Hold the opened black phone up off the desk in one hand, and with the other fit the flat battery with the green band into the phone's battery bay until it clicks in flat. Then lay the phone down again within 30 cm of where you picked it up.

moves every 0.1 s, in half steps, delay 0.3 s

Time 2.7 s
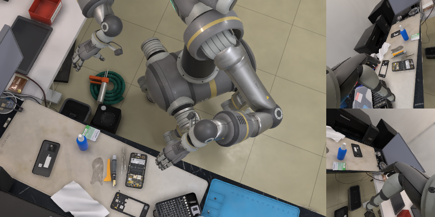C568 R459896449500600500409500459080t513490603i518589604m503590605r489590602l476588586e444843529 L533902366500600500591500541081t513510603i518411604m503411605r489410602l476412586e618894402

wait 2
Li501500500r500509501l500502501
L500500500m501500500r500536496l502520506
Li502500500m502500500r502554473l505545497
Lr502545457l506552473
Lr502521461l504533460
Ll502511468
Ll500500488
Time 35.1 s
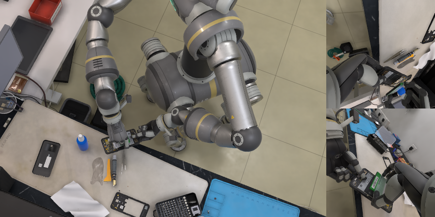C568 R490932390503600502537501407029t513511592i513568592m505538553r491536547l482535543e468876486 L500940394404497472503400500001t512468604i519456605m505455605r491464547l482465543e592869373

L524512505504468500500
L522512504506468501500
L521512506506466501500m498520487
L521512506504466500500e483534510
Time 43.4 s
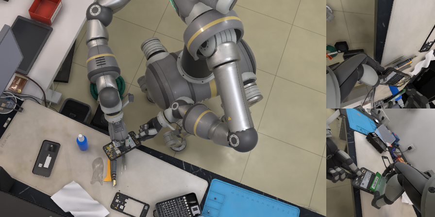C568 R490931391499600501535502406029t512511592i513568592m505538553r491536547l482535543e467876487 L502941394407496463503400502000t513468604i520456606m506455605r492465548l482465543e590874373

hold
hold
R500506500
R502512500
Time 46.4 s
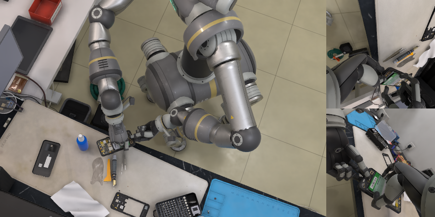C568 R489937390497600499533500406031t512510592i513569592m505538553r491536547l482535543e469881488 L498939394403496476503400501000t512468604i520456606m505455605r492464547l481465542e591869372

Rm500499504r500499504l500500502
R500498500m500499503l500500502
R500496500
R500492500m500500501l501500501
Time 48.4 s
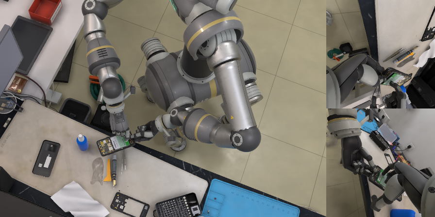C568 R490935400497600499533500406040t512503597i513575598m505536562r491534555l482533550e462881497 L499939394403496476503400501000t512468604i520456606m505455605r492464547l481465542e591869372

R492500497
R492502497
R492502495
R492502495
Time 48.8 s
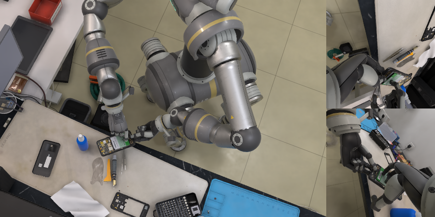C568 R488935400497600499533500406040t512503597i513575598m505536562r491534555l482533550e462880496 L499939394403496476503400501000t512468604i520456606m505455605r492464547l481465542e591869372

R492502497
R492502497
R492502497i499500500
R494502497
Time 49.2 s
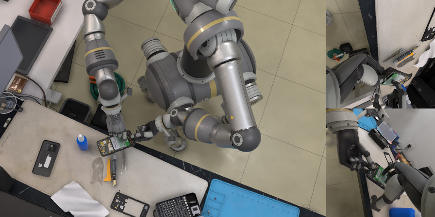C568 R487936399497600499533500406040t512503597i513575598m505536562r491534555l482533550e463880496 L499939394403496476503400501000t512468604i520456606m505455605r492464547l481465542e591869372

R496502498
R496502498
R498504500
Lt507462475i492526485
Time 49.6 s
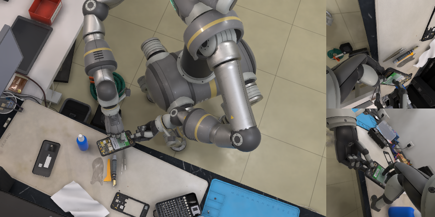C568 R485936398497600499533500406040t512503597i512575598m505536562r491534555l482533550e463880496 L498939394403496476503400501000t512469604i520456606m505455605r492464547l481465542e591869372

Ri501500500
R500494500
R500486502
R502480502
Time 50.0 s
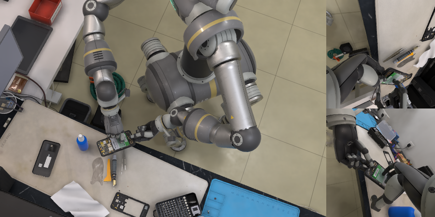C568 R485937398497600499533500406040t512503597i512575598m505536562r491534555l482533550e463881495 L499939394403497476503400501000t512469604i520456606m505455605r492464547l481465542e591869372

R504480502
R504486500
hold
hold
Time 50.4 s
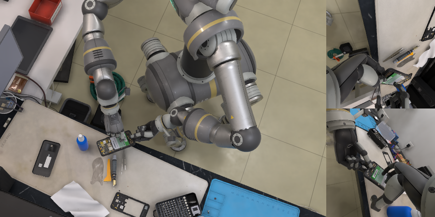C568 R485934398497600499533500406040t512503597i513575598m505536562r491534555l482533550e462879496 L498939394403496476503400501000t512469604i520457606m505455605r492464547l481465542e591869372

hold
R495482511500502500500 L508504503502490500500
R487464523500504500500 L515508506502480500500
R480454538500508500500 L521510510502470502500
R475452547500510500500e462472548 L523512511502466502500
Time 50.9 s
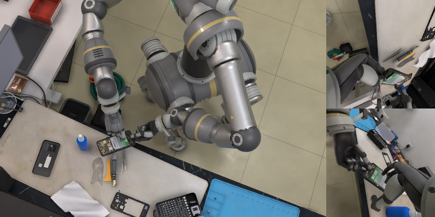C568 R486932398497600499533500406040t512503597i513575598m505536562r491534555l482533550e462879496 L498939394403496476503400501000t512469604i520457606m505455605r492464547l481465542e591869372

R472456557500510500500e462472556 L525514511504464500500
R473462563500512500500e465476563 L525512509504462502500
R473466565500512498500 L527512509504462502500e483540512
R473468561500512500500 L525512511504464502500
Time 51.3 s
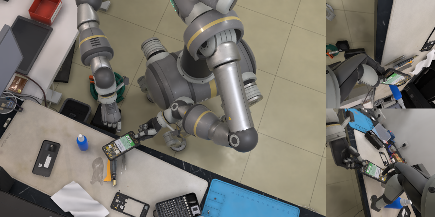C568 R482924406497600499528500404040t512503597i513575598m505536562r491534555l482533550e456874504 L503942395409496458504400500000t512469604i520457606m505455605r492464547l481465542e590875374

R478478550502510500500 L523514509504464502500
R486484535502506500500 L525516509504462502500
R492490517 L524522505502462502500
L520526502502464502500
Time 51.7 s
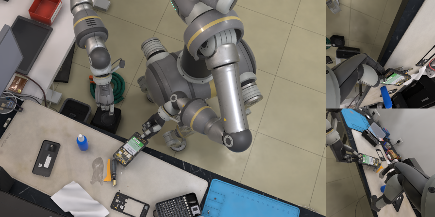C568 R476916420497600499519500402040t512503597i513575598m505536562r491534555l482533550e449870518 L509944396424497435505400498000t512469604i520457606m505455605r492464547l481465542e587884376

L516524500502472502500
L512520499502480502500
L506520501
L500520500
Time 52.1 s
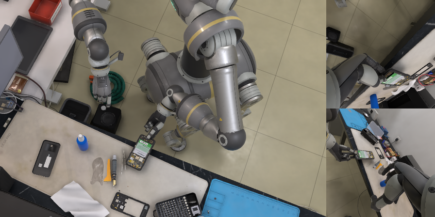C568 R474914425496600500517500401040t512503597i513575598m505536562r491534555l482533550e448869522 L515949396445498416508400498000t512469604i520457606m505455605r492464547l481465542e584894381

L500516500
L500512500
L500508500t508461474i492526484
L500506500
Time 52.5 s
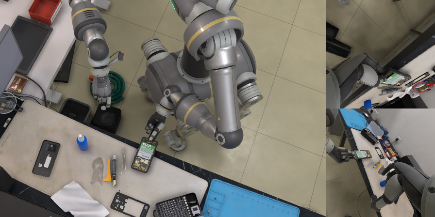C568 R474914424496600500517500401040t512503597i513575598m505536562r491534555l482533550e448869522 L516954396453498412509400497000t512469604i520457606m505455605r492464547l481465542e583897384

hold
hold
hold
Lt504478490i496514493m499510494
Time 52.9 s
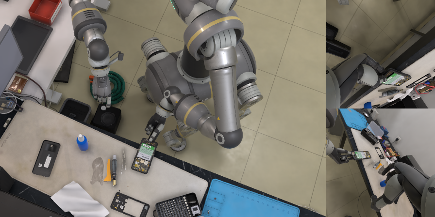C568 R474914424496600500517500401040t512503597i513575598m505536562r491534555l482533550e448869522 L516956396453498412509400497000t512469604i520457606m505455605r492464547l481465542e583898384

Lt500499500i500501500m500501500
Lt500501500i500499500m500499500
hold
Li499499499m500499499
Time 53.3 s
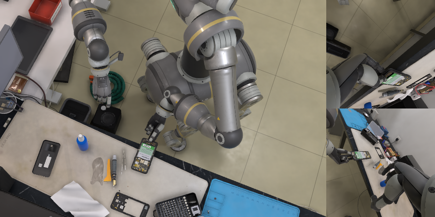C568 R474914424496600500517500401040t512503597i513575598m505536562r491534555l482533550e448869522 L517956396453498412509400497001t512470604i520457606m504455605r492464547l481465542e583898384

Lt501499499i500497500
Lt501502499i500493499m500495500
Lt501506500i501486499m500492501r500502502l500500501
Lt501509500i500481497m501489500r500501505l501501504
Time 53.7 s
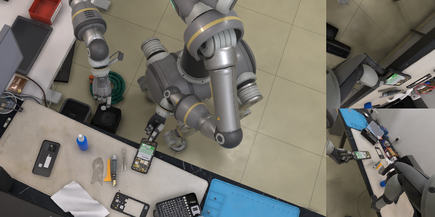C568 R474914424496600500517500401040t512503597i513575598m505536562r491534555l482533550e448869522 L517956396453498412509400497005t511473604i520456606m505454605r492464547l481465542e583898384

Lt500506500i500489499m501493500r500501504l500501503
Lt500502500i500497500l501501505
Lr500499503l500500503
Li500502501r500500503
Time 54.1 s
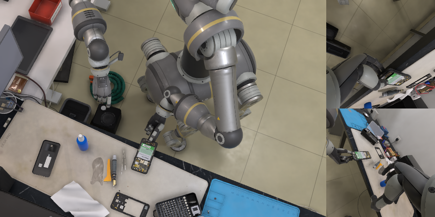C568 R474914424496600500517500401040t512503597i513575598m505536562r491534555l482533550e448869522 L516956396453498412509400498023t513479604i520441604m505444605r492466550l482466545e583898384

Ll500500501
L501500506500500498500r500500502l500500501
L504498515502498496500
L506496523509498493500r500500501
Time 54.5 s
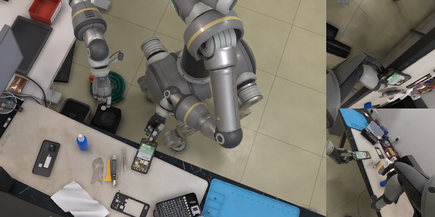C568 R474914424496600500517500401040t512503597i513575598m505536562r491534555l482533550e448869522 L516956396453498412509400498025t512480604i520441605m506443605r492466553l482466548e583898384

L505492525513500487500l501501501
L504482521516500484500
L503470512516498484500
L498468502516498484500
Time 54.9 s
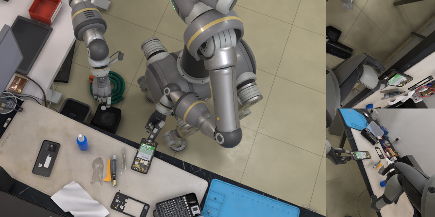C568 R474914424496600500517500401040t512503597i513575598m505536562r491534555l482533550e448869522 L517955400453504412504400493025t512480604i520442606m506443605r492466555l482466549e583899385

L495478493518498484500
L492486485513498487500
L492494479507498495500
L493498475
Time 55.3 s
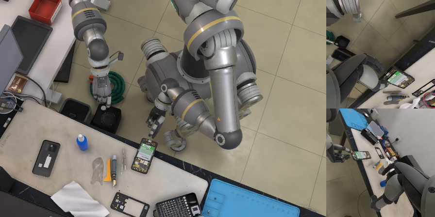C568 R474914424496600500517500401040t512503597i513575598m505536562r491534555l482533550e448869522 L518950402455520413492402481025t512480604i520442606m506443605r492466555l483467550e582896383

L493500473
L491502473
L491502473
L491500475
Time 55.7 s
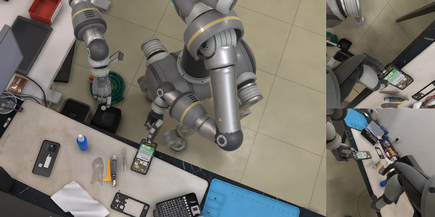C568 R474914424496600500517500401040t512503597i513575598m505536562r491534555l482533550e448869522 L516949397457526413488403477025t512480604i520442605m506443605r492466555l483467550e582892380

L492500479
L496500483
hold
hold
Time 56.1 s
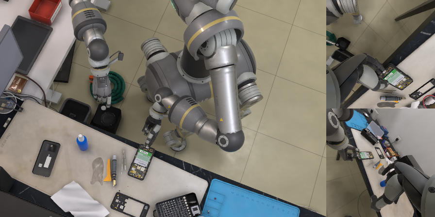C568 R474914424496600500517500401040t512503597i513575598m505536562r491534555l482533550e448869522 L514949392457526413488403477024t512480604i520443605m506443605r492466555l483467550e582889378

hold
L503496510i500498500
L506488521
L515474528496502504500i500499500
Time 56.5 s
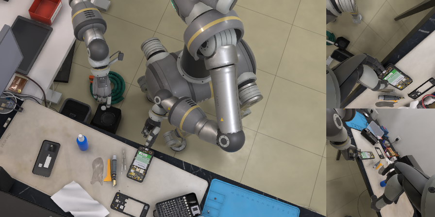C568 R474914424496600500517500401040t512503597i513575598m505536562r491534555l482533550e448869522 L514949390458526413488403477024t512480604i520443605m506443605r492466555l483467550e582888378

L523464529489502509500i500501500
L530462523486502515500
L530466517484502514500
L523476511487500513500
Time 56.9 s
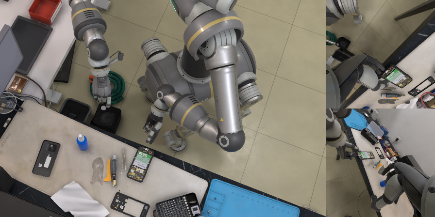C568 R474914424496600500517500401040t512503597i513575598m505536562r491534555l482533550e448869522 L516945395456523413490403479025t512480604i520441605m506443605r492466555l483467550e583889378

L515486506491500509500
L506494501493500505500
hold
hold
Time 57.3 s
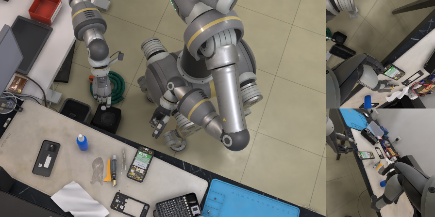C568 R474914424496600500517500401040t512503597i513575598m505536562r491534555l482533550e448869522 L521939398454510412500401488025t512480604i520442605m506443605r492466555l483467550e586888379

hold
hold
hold
L500500500
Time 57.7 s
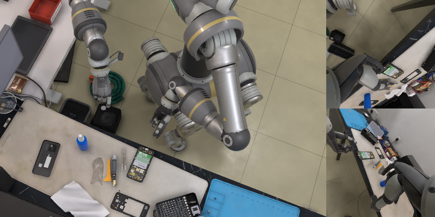C568 R474914424496600500517500401040t512503597i513575598m505536562r491534555l482533550e448869522 L522938398454508412502400491025t512480604i520442605m506443605r492466555l483467550e587888379

hold
hold
hold
hold
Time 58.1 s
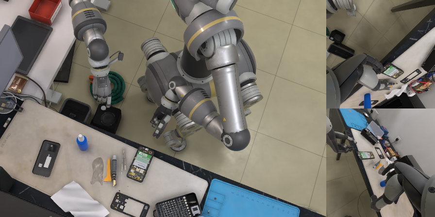C568 R474914424496600500517500401040t512503597i513575598m505536562r491534555l482533550e448869522 L522938398454508412501400491025t512480604i520442605m506443605r492466555l483467550e587889379

hold
hold
hold
hold
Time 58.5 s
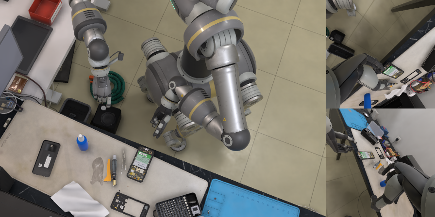C568 R474914424496600500517500401040t512503597i513575598m505536562r491534555l482533550e448869522 L522938398454508412501400490025t512480604i520442605m506443605r492466555l483467550e587889379

done
